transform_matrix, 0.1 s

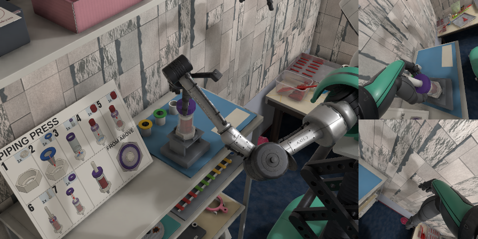R 514 -97 323, 0 0 -100, 100 0 0, 96, tips 15 -12 123, 21 106 124, 4 106 125, -13 107 122, -28 104 102. L 471 398 206, 0 0 -100, -51 86 0, 53, tips 15 -7 124, 24 -76 126, 6 -75 125, -10 -43 56, -22 -42 51. Camera -135 1256 1051, 45 -61 -66, -81 -59 -1
right matrix: 0.000 1.000 -0.001 0.514 1.000 0.000 0.000 -0.097 0.000 -0.001 -1.000 0.323; gripper: 0.096; thumb: 0.015 -0.012 0.123; index: 0.021 0.106 0.124; middle: 0.004 0.106 0.125; ring: -0.013 0.107 0.122; little: -0.028 0.104 0.102
left matrix: -0.862 -0.508 0.003 0.471 -0.508 0.862 -0.001 0.398 -0.002 -0.002 -1.000 0.206; gripper: 0.053; thumb: 0.015 -0.007 0.124; index: 0.024 -0.076 0.126; middle: 0.006 -0.075 0.125; ring: -0.010 -0.043 0.056; little: -0.022 -0.042 0.051

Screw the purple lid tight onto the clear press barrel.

right matrix: -0.001 1.000 -0.001 0.514 1.000 0.001 0.000 -0.097 0.000 -0.001 -1.000 0.323
left matrix: -0.788 -0.616 -0.004 0.472 -0.616 0.788 -0.007 0.398 0.007 -0.003 -1.000 0.204; gripper: 0.055; index: 0.024 -0.077 0.125; middle: 0.006 -0.076 0.125; little: -0.021 -0.042 0.051
